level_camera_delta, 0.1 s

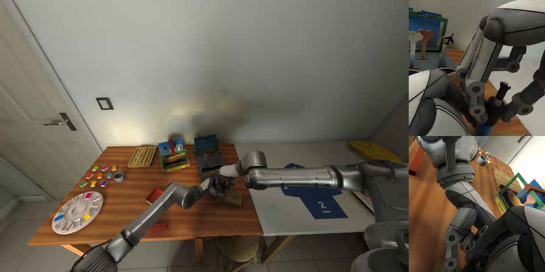R 100 607 406, 1 100 1, -92 1 39, 14, tips 16 35 133, 26 65 135, 7 65 135, -11 45 62. L 95 654 407, 78 62 -5, -6 0 -100, 3, tips 16 -37 133, 18 -64 135, 7 -48 67, -11 -47 60. Base. Camera 726, 0 59 81, 100 0 0

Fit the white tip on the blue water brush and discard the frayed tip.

R502499503499454501487t501517495i498491497m500492497r500501498 L499499501500500500497t501462481i508541475m500500500r500500500 B500500500
